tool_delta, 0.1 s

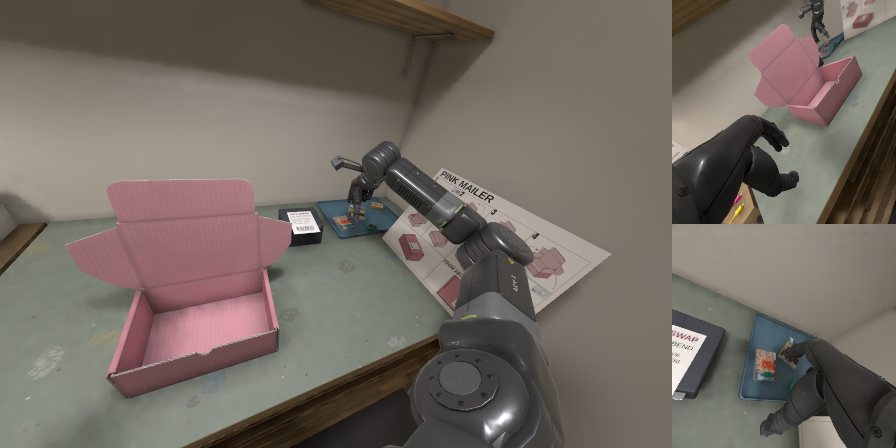R 112 347 630, 0 100 -1, -5 1 100, 96, tips 15 -12 123, 24 105 124, 6 106 126, -10 41 66, -22 39 60. L -352 340 17, 3 95 32, -12 32 -94, 40, tips 15 -20 125, 21 -75 125, 5 -75 125, -9 -38 58, -21 -38 54. Base. Head -50 26. Camera 458, 8 55 83, 99 -15 0

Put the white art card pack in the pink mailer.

R484551509499500505500t500500500i500500500m500500500r500499499l500500500 L500500500500500500500t500501500i500500500r500500500l500500500 B500500500
